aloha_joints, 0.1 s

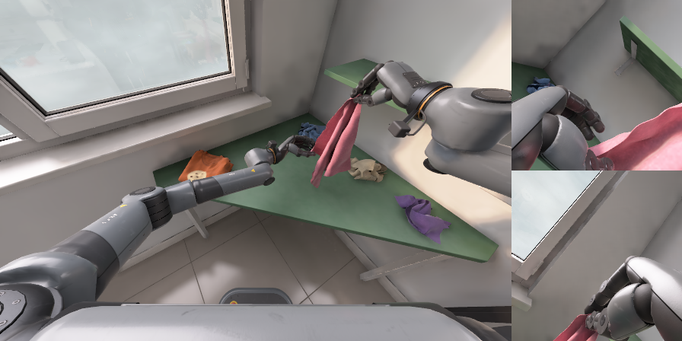R joints -48 98 42 133 2 -21 97, 547 -259 1196, 68 18 -71, 69 17 70, 0, tips 16 40 124, 24 51 125, 6 51 126, -13 48 121. L joints 50 20 -69 76 50 6 91, 606 -213 958, -19 -98 -10, -98 19 0, 33, tips 16 -22 123, 26 -71 125, 6 -72 124, -15 -72 121. Torso joints 658. Base. Head 0 50. Camera 127 0 1407, 64 0 -77, 0 -100 0
[0.880, 0.341, -1.204, 1.325, 0.873, 0.101, 1.594, 0.34, 0.016, -0.022, 0.123, 0.026, -0.071, 0.125, 0.006, -0.072, 0.124, -0.015, -0.072, 0.121, -0.829, 1.709, 0.730, 2.324, 0.037, -0.363, 1.690, 0.00, 0.016, 0.040, 0.124, 0.024, 0.051, 0.125, 0.006, 0.051, 0.126, -0.013, 0.048, 0.121, 0.658, 0.000, 0.000, 0.000, 0.001, 0.881]

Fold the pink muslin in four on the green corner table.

[0.874, 0.294, -1.186, 1.294, 0.863, 0.089, 1.573, 0.35, 0.016, -0.022, 0.123, 0.025, -0.072, 0.125, 0.006, -0.071, 0.124, -0.015, -0.071, 0.121, -0.829, 1.709, 0.729, 2.324, 0.036, -0.362, 1.691, 0.00, 0.021, 0.070, 0.110, 0.022, 0.034, 0.117, 0.006, 0.040, 0.120, -0.013, 0.048, 0.121, 0.658, 0.000, 0.000, 0.000, 0.001, 0.881]
